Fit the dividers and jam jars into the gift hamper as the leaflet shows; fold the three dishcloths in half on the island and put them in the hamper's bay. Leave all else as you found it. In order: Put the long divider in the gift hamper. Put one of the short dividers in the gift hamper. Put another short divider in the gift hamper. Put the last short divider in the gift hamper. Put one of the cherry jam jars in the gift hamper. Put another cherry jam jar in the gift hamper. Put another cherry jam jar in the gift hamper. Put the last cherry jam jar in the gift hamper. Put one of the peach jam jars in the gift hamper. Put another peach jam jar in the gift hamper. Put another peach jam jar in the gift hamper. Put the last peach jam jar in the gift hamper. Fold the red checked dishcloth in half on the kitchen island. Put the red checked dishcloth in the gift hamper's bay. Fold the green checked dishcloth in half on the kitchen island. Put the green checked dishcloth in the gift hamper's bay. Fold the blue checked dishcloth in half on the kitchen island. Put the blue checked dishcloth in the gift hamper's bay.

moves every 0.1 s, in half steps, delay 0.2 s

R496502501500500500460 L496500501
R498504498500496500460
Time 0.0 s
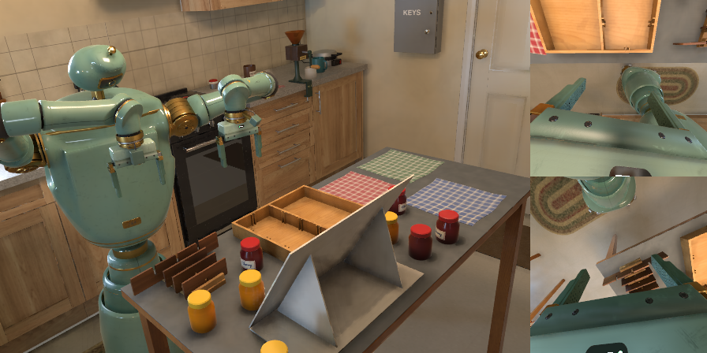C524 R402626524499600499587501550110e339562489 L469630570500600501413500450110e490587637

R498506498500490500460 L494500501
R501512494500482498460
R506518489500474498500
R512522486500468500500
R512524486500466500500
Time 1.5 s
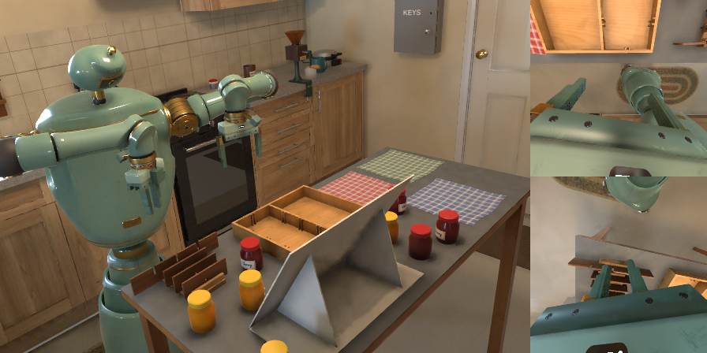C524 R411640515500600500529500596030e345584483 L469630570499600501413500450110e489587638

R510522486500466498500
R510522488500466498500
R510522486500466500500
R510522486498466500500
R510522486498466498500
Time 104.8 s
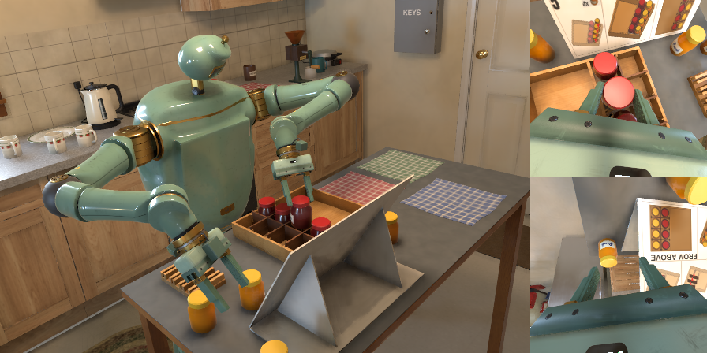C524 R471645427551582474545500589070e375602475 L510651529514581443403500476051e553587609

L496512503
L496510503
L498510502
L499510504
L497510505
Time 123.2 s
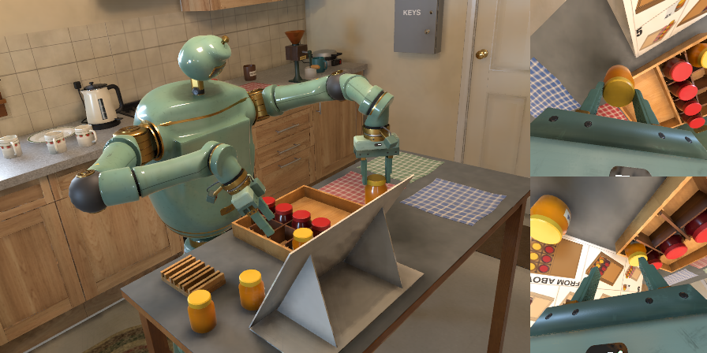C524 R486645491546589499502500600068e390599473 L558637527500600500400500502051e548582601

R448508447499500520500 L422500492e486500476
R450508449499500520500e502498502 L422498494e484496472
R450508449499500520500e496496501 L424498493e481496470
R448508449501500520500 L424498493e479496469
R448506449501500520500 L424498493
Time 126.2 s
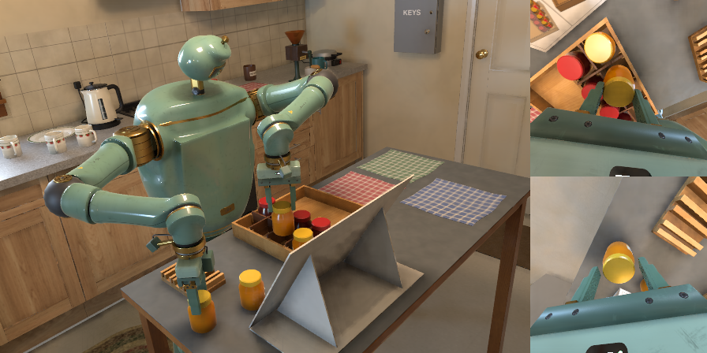C524 R446664450499600500503500600068e376602475 L497648519500600500400500502051e532577581

L500506500
L500508500
L498510502
L498510502
L498510502
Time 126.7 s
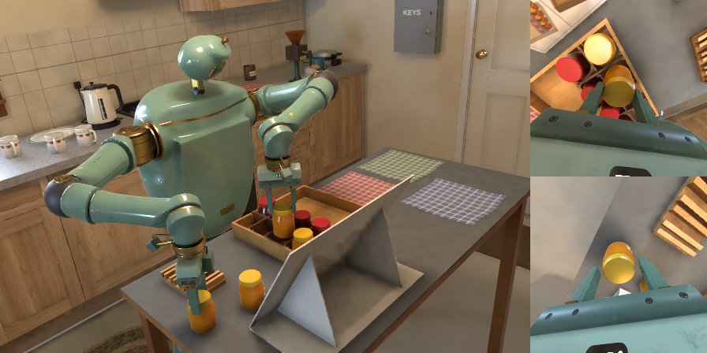C524 R446664450499600500503500600068e376602475 L497650518500600500400500502051e532579581

L498510502
L498510502
L498510502
L499510504
L497510505
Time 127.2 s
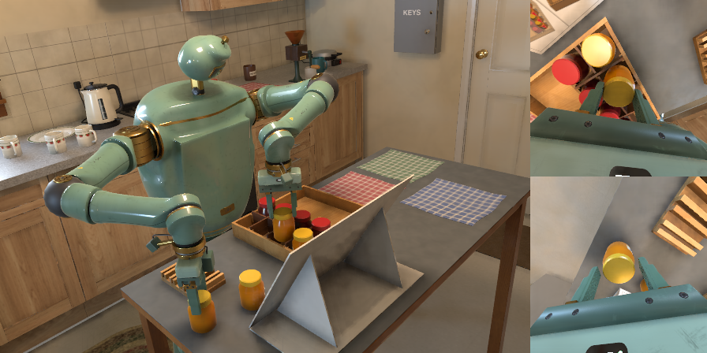C524 R446664450499600500503500600068e376602475 L497653518500600500400500502051e532581580

L498508502
L498508502
L498510502
L499512504
L499510504
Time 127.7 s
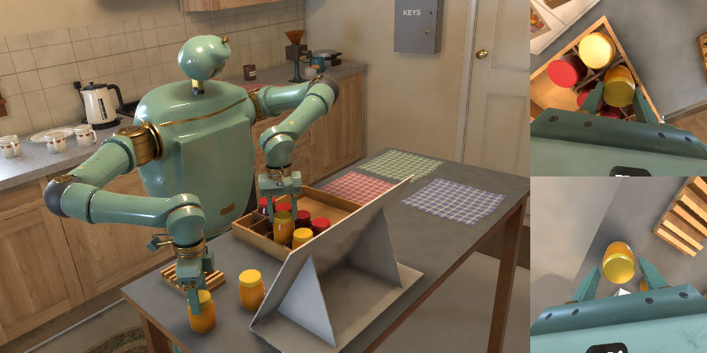C524 R446664450499600500503500600068e376602475 L497656518500600500400500502051e532582580

L498510502
L498510502
L498510502
L498508502
L498508502
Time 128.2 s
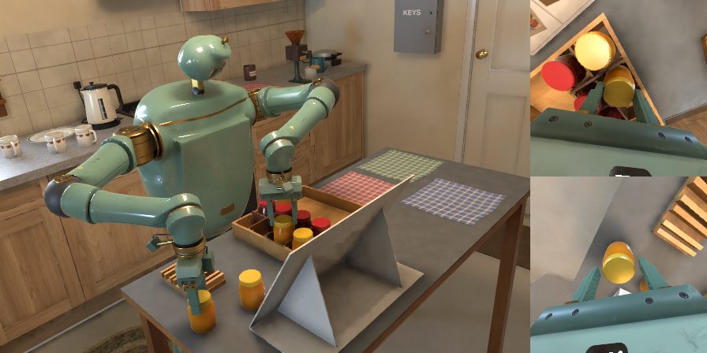C524 R446664450499600500503500600068e376602475 L497659518500600500400500502051e532584579

L498510502
L498510502
L498510502
L499508504
L497506505
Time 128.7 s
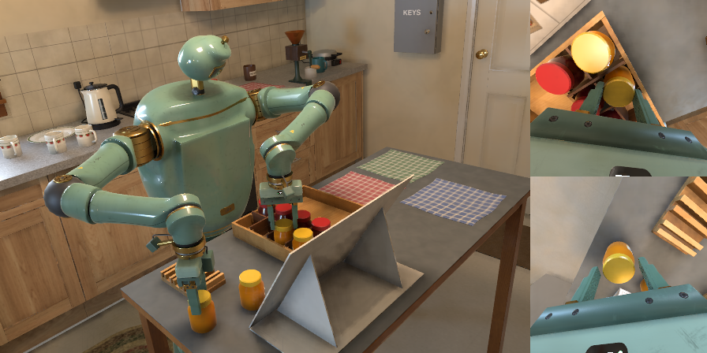C524 R446664450499600500503500600068e376602475 L497662518500600500400500502051e532586579

hold
L499498504
hold
L498498502
hold
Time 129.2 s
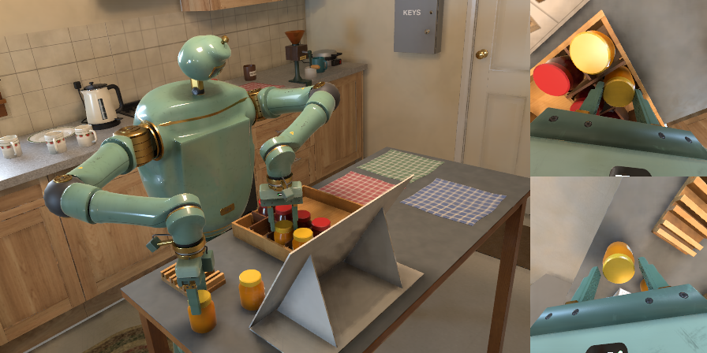C524 R446664450499600500503500600068e376602475 L497662518500600500400500502051e533586579

hold
hold
R499500504500500500460 L498500502500500500515
R499500504500500500460
R498500502500500500460
R498500502500500500490
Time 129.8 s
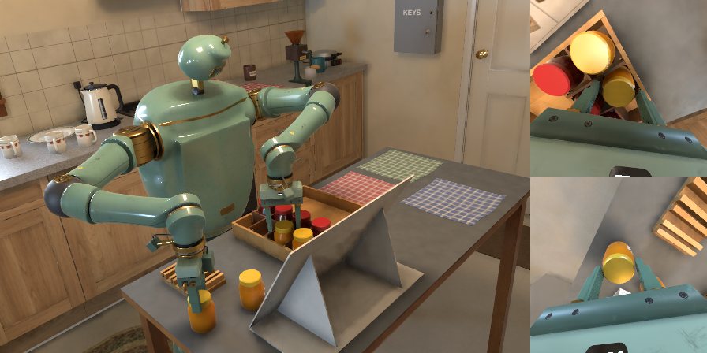C524 R446664450499600500503500600051e376602475 L497662518500600500400500502066e532586579

R498500502500500500490
R498500502500500500490
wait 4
R498486502 L498490502
R498470502 L497476505
R497448505498500498500 L497458505
R496432511 L499446508
R492430526 L509446517500496500500
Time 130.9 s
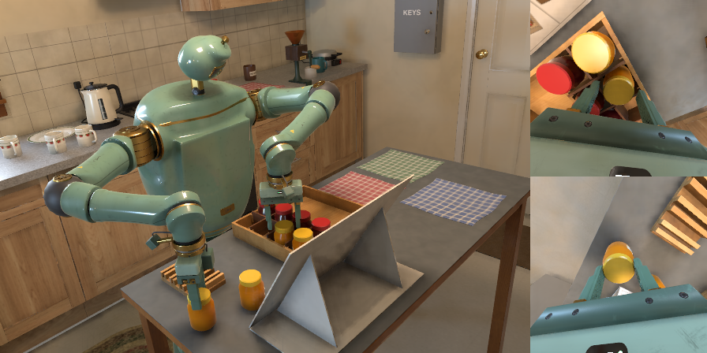C524 R446660450499600500503500600051e375600475 L497659518500600500400500502066e532583580

R488440542 L517458530500492500500
R486450557 L525472543500490500500
R489458564 L532480552500488500500
R502472568 L535484557502486500500
R515486573502498500500 L535486557502486500500
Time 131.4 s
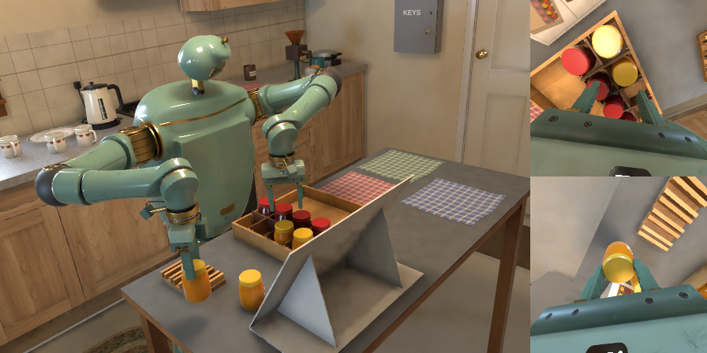C524 R444645459500600499503501600051e371594477 L501648524500600499400500497066e537576589

R522494578 L537486557500486500500
R524494577 L537488557500486500500
R524492577 L535490559502484500500
R524494577 L533496560502482500500
R526494577 L533500560500480500500
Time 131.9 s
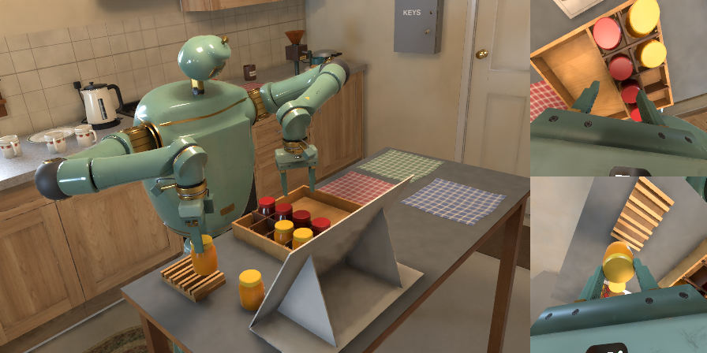C524 R449642478500600499502501600051e375591476 L511644539500600499401500484066e545572604

R527494575 L531500560500480500500
R533496572 L532500562502480500500
R537498569 L532500562502482500500
R540498567 L533500560502482500500
R542498566 L533500560500480500500
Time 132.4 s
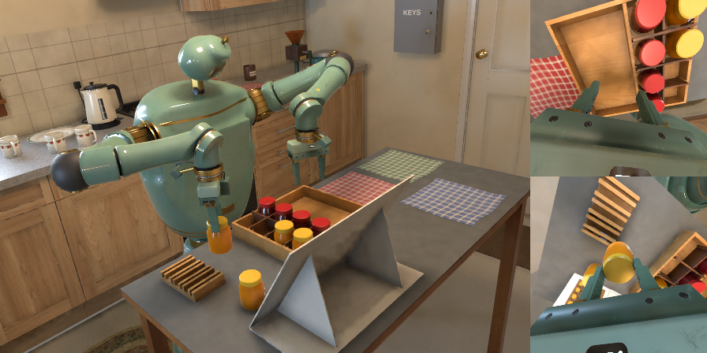C524 R457641497500600499502501600051e389586475 L520643554500600500406500466066e551571621

R542500566 L532500562500480500500
R542500566 L532500562500480500500
R544498566 L532500562502480498500
R544498566 L531500560502480498500
R546502564 L533500560502480500500
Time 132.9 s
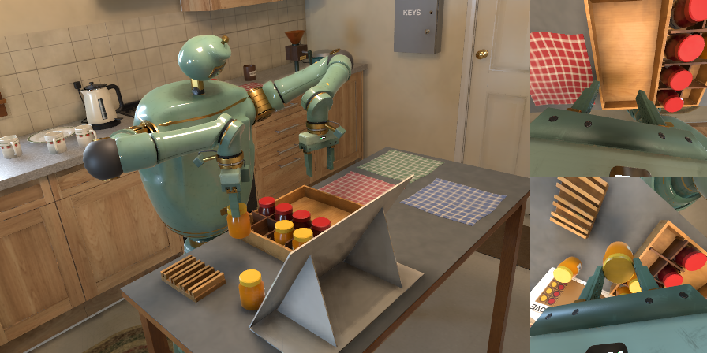C524 R469641513500600499502501600051e408581478 L530643569500600499413499450066e553574640

R546504562 L533500560500482500500
R545512554 L531500560500482500500
R539520545 L529500558502482500500
R525526529 L521500545502484500500
R510524513 L513500530500490500500
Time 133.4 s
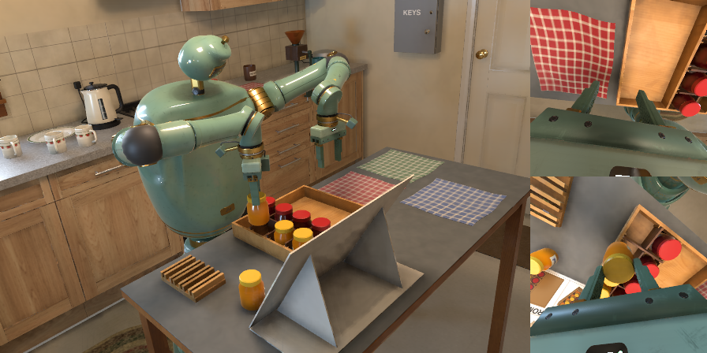C524 R482643528500600499502501600051e426579485 L539643585500600499423500436066e551580659

R500516502 L504500516
L501500506502498500500
L498500502
hold
hold
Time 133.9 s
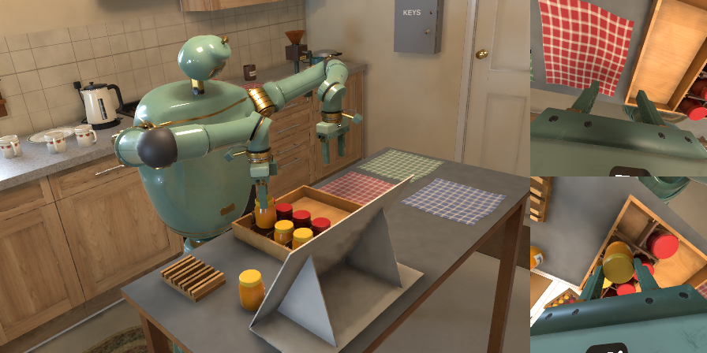C524 R484647531500600499502501600051e429582485 L542643590500600500428500431066e550582663

R498500500
R498502500
R500506500
R500510500
R498510502
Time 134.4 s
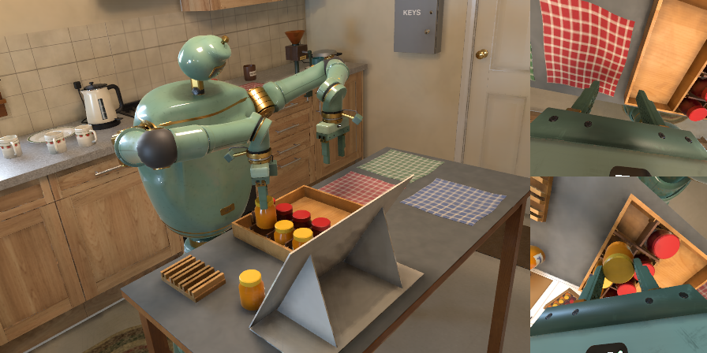C524 R484648530500600499502501600051e429582485 L542643590500600500428500431066e550582663

R496510503
R496510503
R498510502
R498510502
R498510502
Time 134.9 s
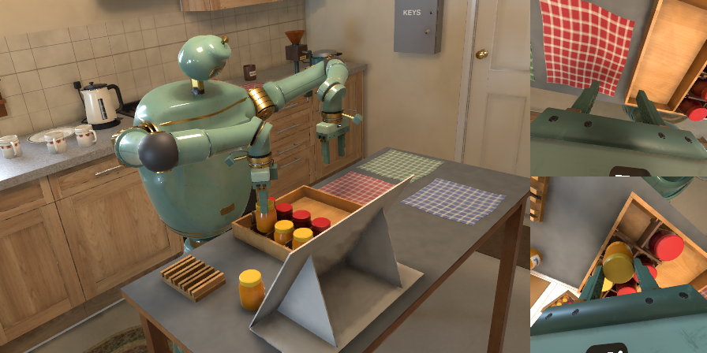C524 R484651530500600499502501600051e429584484 L542643590500600500428500431066e550582663

R498510502
R496510503
R496510503
R498510502
R498510502
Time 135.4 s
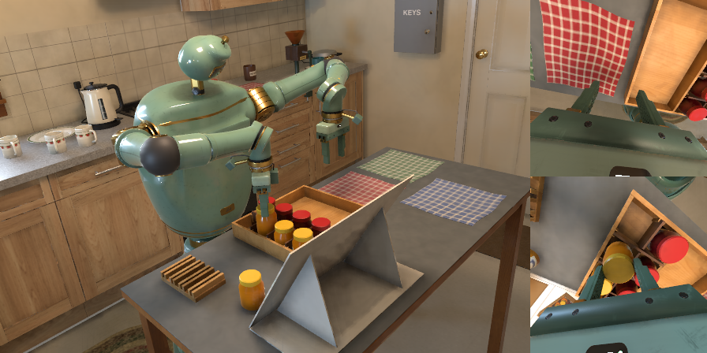C524 R484654530500600500502500600051e430586484 L542643590500600500428500431066e550582663

R498510502
R496510503
R498510502
R498510502
R498510502
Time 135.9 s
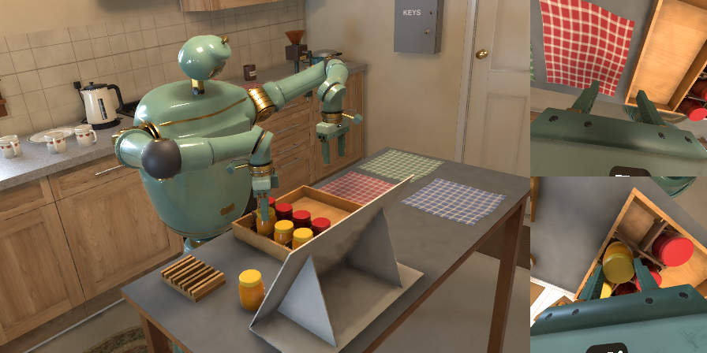C524 R484658530500600500502500600051e430589484 L542643590500600500428500431066e550582663

R496510503
R496510503
R498510502
R498510502
R498508502
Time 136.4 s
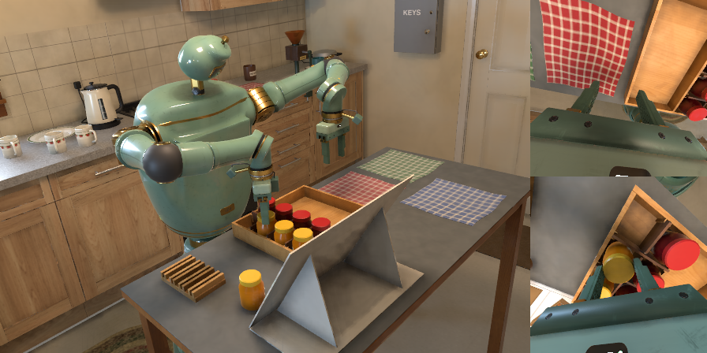C524 R484660530500600499502501600051e431591484 L542643590500600500428500431066e550582663

hold
R496498503
hold
hold
hold
hold
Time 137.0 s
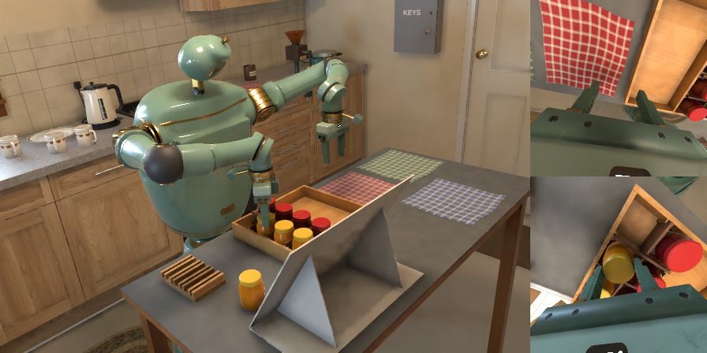C524 R484661531500600500502500600051e431591484 L542643590500600500428500431066e550582663

hold
R498502500500500500517
hold
R498500502
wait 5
R498488502
R498472500
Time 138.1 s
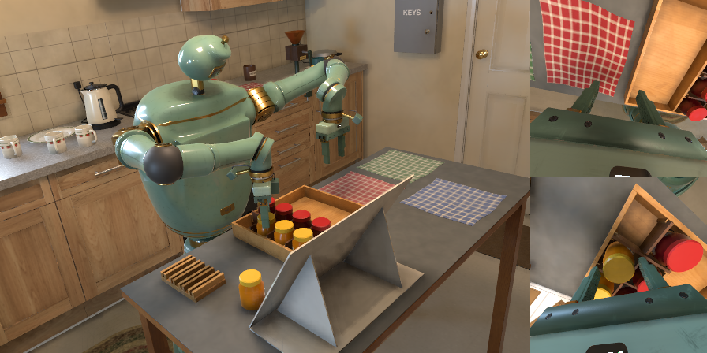C524 R484661530500600500502500600068e431591484 L542643590500600500428500431066e550582663

R495456497
R492448487500502500500
R489456465
R483470444
R482482432
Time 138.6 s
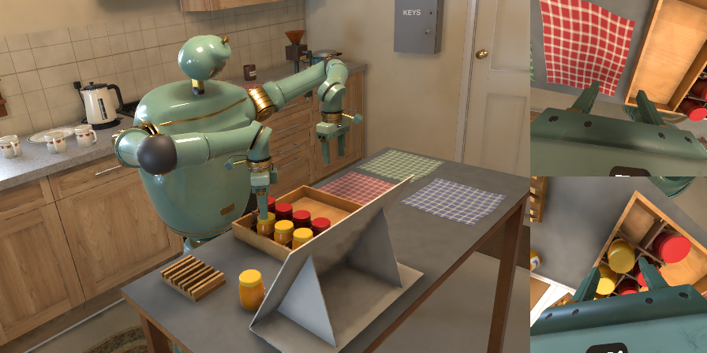C524 R483651527500600500503500600068e426584483 L542643590500600500428500431066e550582663

R481488428
R485496429
R487504429
R489506427
R489506425
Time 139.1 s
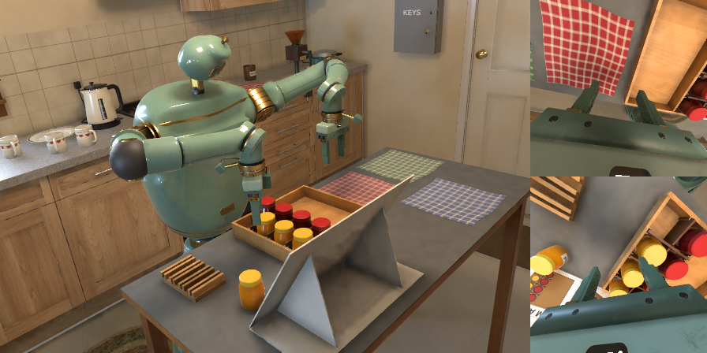C524 R479648506500600500503500600068e413586477 L542643590500600500428500431066e550582663

R489506427
R489508427
R489506427
R489506427
R489506427
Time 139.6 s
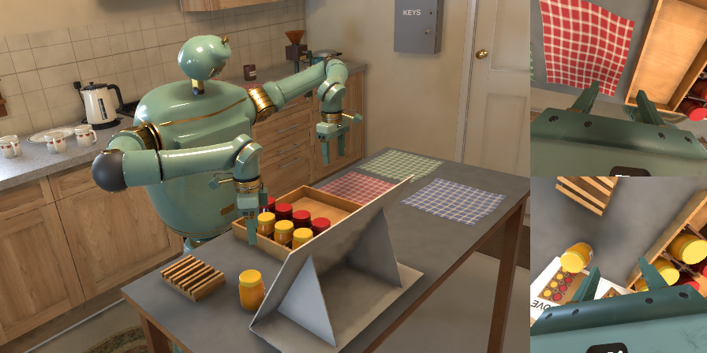C524 R477650488500600500503500600068e404590475 L542643590500600500428500431066e550582663

R489508427
R490518433
R493532440
R495548456
R496558472
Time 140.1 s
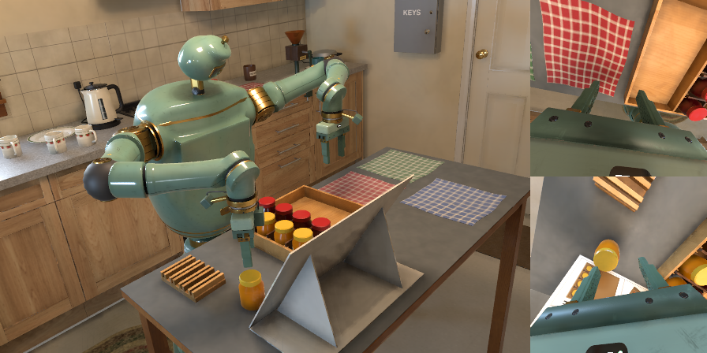C524 R474655468500600500503500600068e400595474 L542643590500600500428500431066e550582663

R499550490
R498536498
R498518502
R498506502
hold
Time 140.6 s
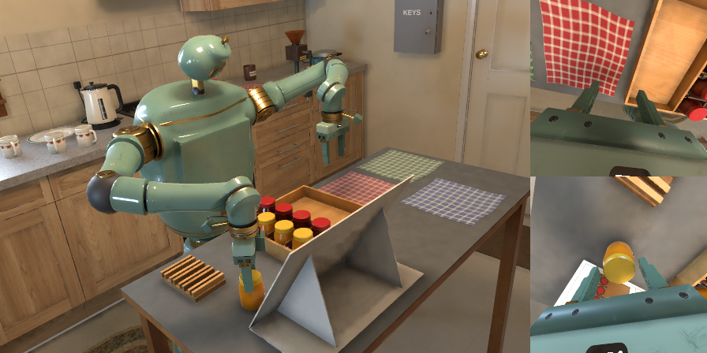C524 R474665465500600500503500600068e400601473 L542643590500600500428500431066e550582663

hold
R498500502500500500460
R498500502500500500460
R498500502500500500460
R496500503500500500490
R496500503500500498490
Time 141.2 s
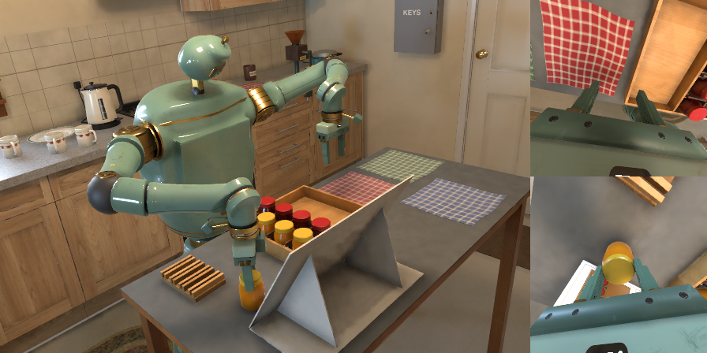C524 R474665465500600500503500600051e400601473 L542643590500600500428500431066e550582663

R496500503500500500490
R498500502500500500500
hold
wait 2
R498488502
R496472503
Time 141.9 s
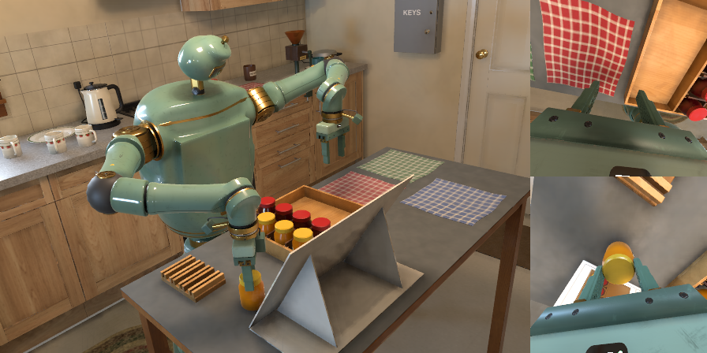C524 R474665466500600500503500600051e400601473 L542643590500600500428500431066e550582663

R497450505
R494434511
R488432526
R482442541
R478454554502498500500
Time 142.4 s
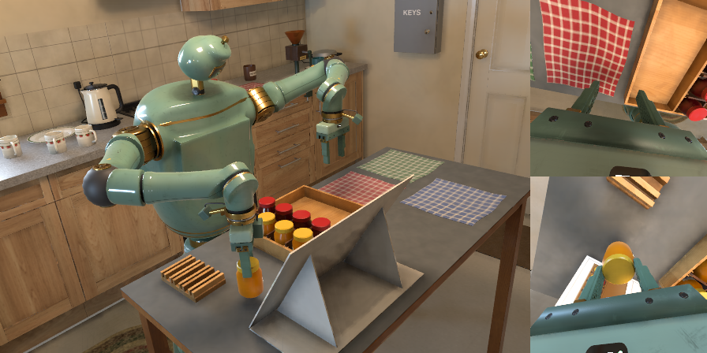C524 R473652468500600500503500600051e398595474 L542643590500600500428500431066e550582663

R475462560
R476474568
R479486574
R479492576
R479494576
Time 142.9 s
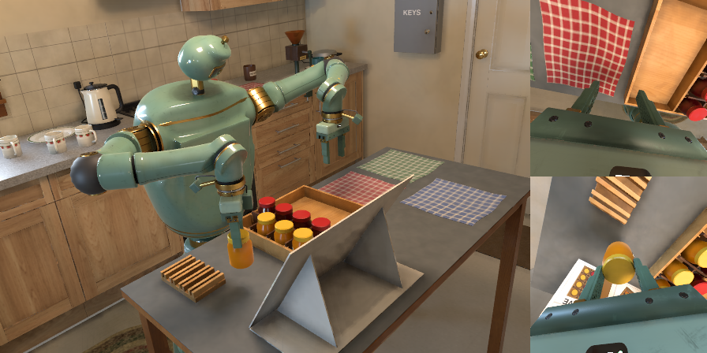C524 R468644483501600500502500600051e394589474 L542643590500600500428500431066e550582663

R479494576
R479494578
R479494578
R479494578
R481494578
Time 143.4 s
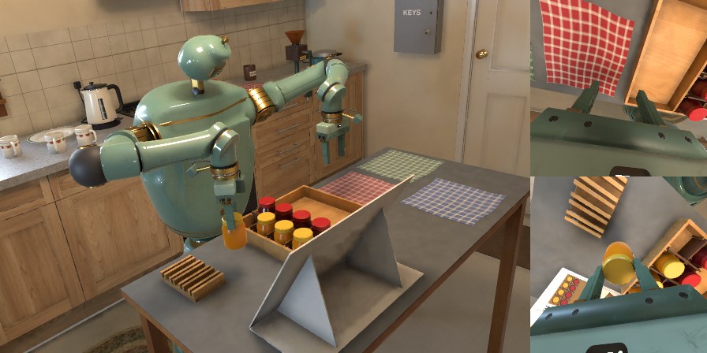C524 R463643503501600500502500600051e395584475 L542643590500600500428500431066e550582663

R487494577
R498496577
R508498578
R512498577
R516498577
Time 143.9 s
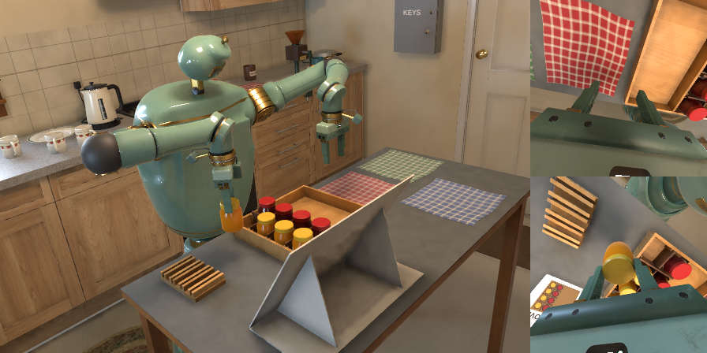C524 R462642522500600500502500600051e405578478 L542643590500600500428500431066e550582663

R520500576
R525502571e577502529
R533508560
R535518547
R523524529
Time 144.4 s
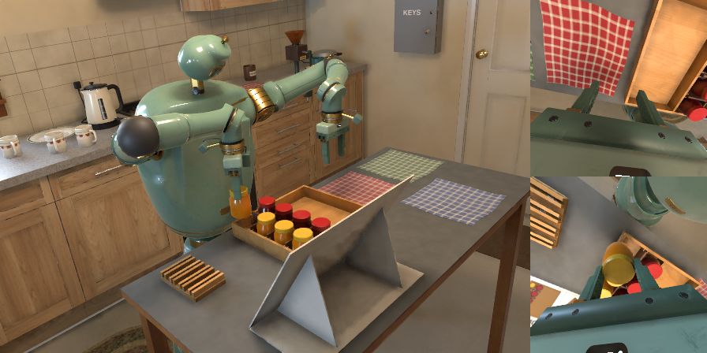C524 R470643541500600500502500600051e424574485 L542643590500600500428500431066e550582663

R510524515
R501514506
R498504502500500500500
hold
hold
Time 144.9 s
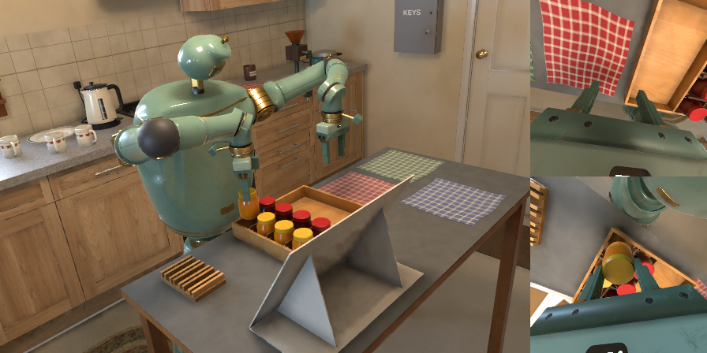C524 R472647543500600500502500600051e429577487 L542643590500600500428500431066e550582663

R498500502
R500502500
R500506500
R500508502
R498510502
R498510502
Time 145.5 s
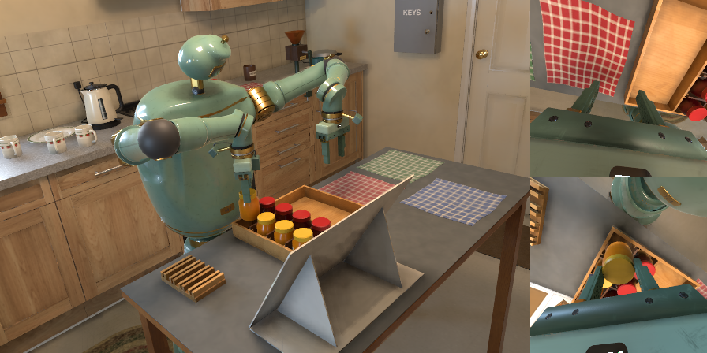C524 R472648543500600500502500600051e430578487 L542643590500600500428500431066e550582663

R498510502
R498510502
R498510502
R496510503
R496510503
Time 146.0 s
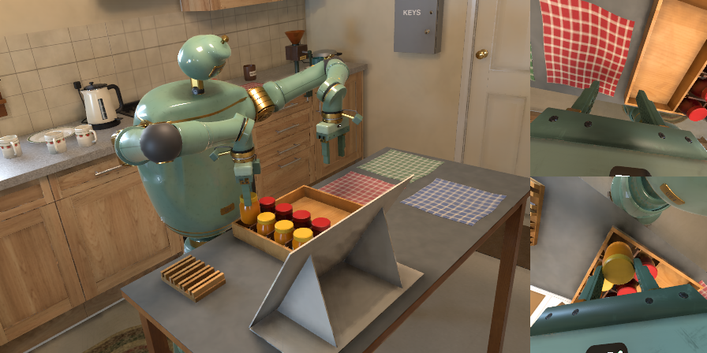C524 R472652543500600500502500600051e431580487 L542643590500600500428500431066e550582663

R498510502
R498510502
R498510502
R499510504
R499510504
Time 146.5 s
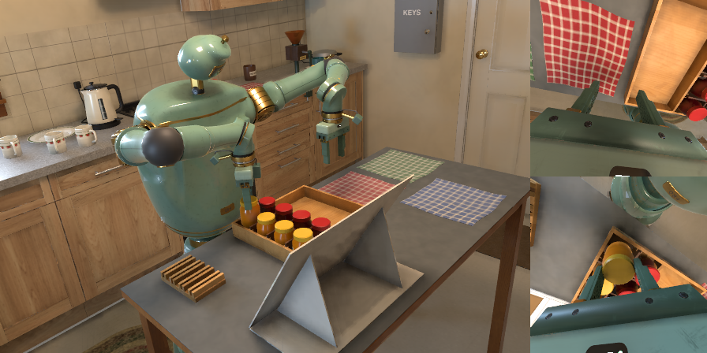C524 R472654543500600500502500600051e431582486 L542643590500600500428500431066e550582663

R496510503
R496510501
R498510500
R498510502
R499510504
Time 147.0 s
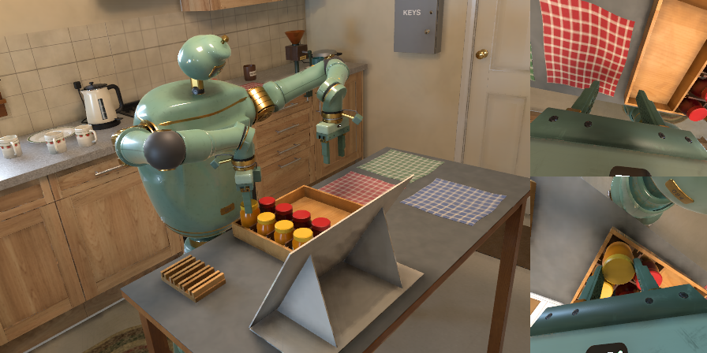C524 R472657543500600500502500600051e432584486 L542643590500600500428500431066e550582663

R498510502
R498510502
R496510503
R496510503
R498510502
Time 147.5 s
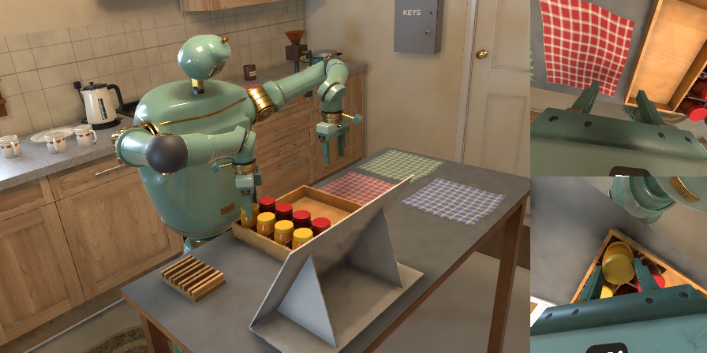C524 R472660543500600500502500600051e433586486 L542643590500600500428500431066e550582663

R498510502
R498506502
R498500502
hold
hold
hold
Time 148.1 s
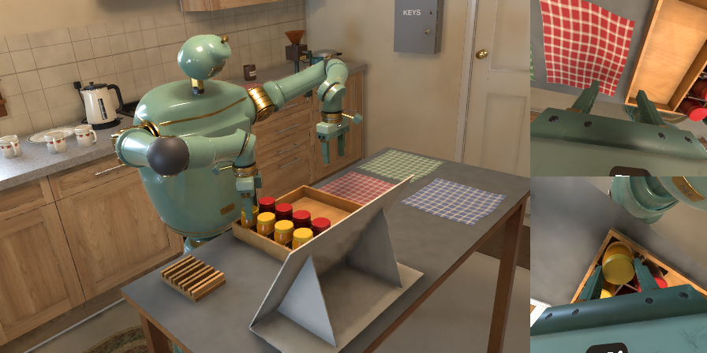C524 R472662543500600500502500600051e433587486 L542643590500600500428500431066e550582663

hold
hold
R498502502500500500517
hold
hold
hold
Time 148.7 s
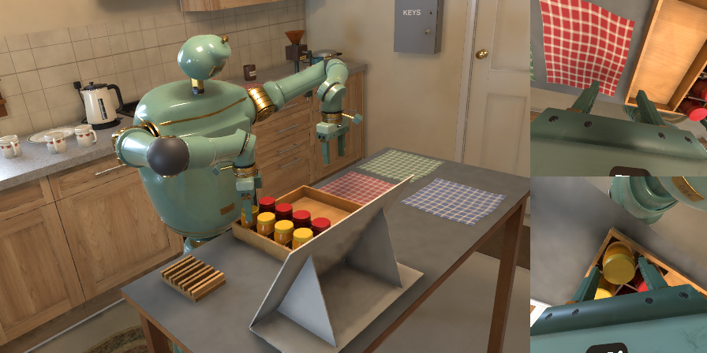C524 R472662543500600500502500600068e433588486 L542643590500600500428500431066e550582663

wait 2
R496484503 L496500503
R498466502 L496500501
R500446502500498500500 L492500499
R506438501500492500500 L490502498
R516452498500482500500 L487504496
R526474496500472500500 L487504496500502500500
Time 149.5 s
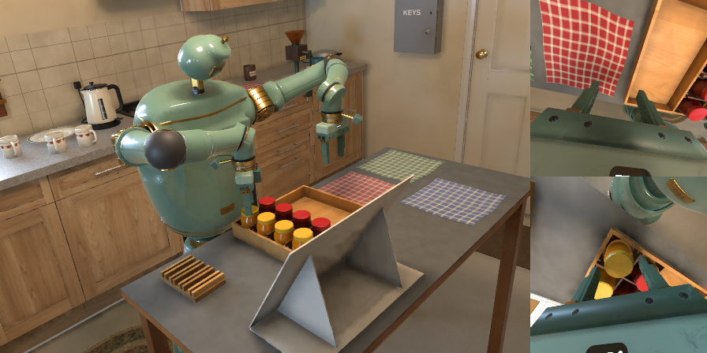C524 R473654543500600500501500600068e431580487 L541643589500600500428500431066e551581662

R530490496500468500500 L483504494
R532494495500466500500 L480504491500502500500
R532494495500466500500 L478504489
R534494495500466498500 L478504489
R534494495500464498500 L478504491498502500500
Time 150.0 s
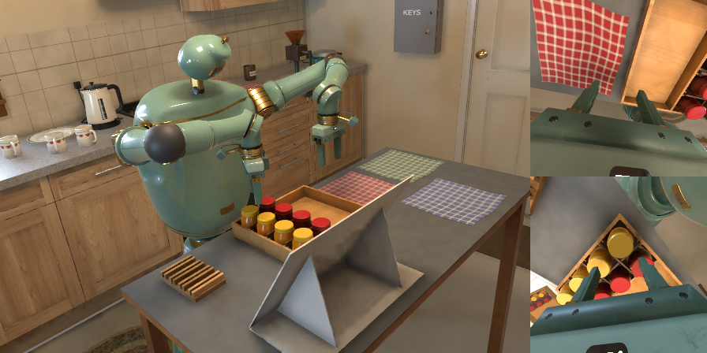C524 R480648541500600501475499597068e433582488 L537644587500600501427501432066e551580658

R532494495498464498500 L478504491
R532494495498466500500e519530505 L476504489500502500500
R532494495500466500500e519534505 L476504489
R531494493500466498500 L478504489500502500500
R531496493500466498500 L478504489
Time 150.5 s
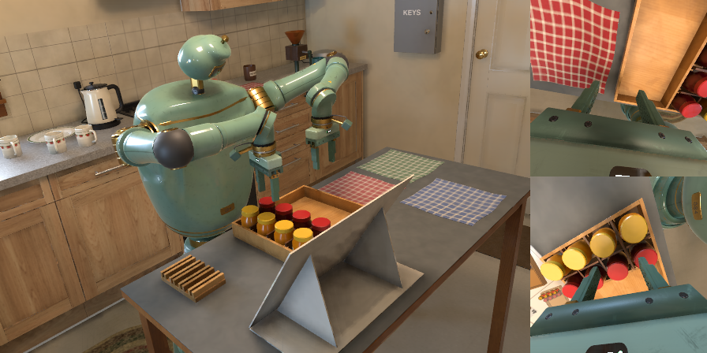C524 R490646539499600501443499582068e438586489 L531646584500600500426500433066e552577653

R532496497500466498500 L476504489
R532496497500466498500 L476504489500502500500
R530498497498466498500 L478504489
R526502500498466498500 L478506489
R525506504500466498500 L478506489498502500500
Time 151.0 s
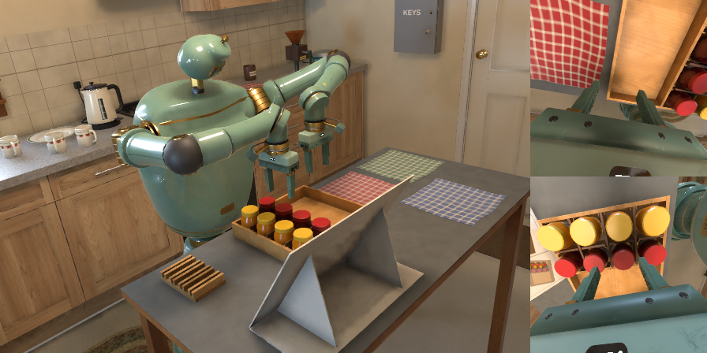C524 R498645538500600501422499562068e443591492 L526646581501600500425501434066e553575646

R527506504500464500500 L476504489
R527506502500466500500 L476504489500502500500
R525506502500466498500 L476504489500502502500
R525508502500466498500 L478504489
R525506504500464498500 L478506489500502500500
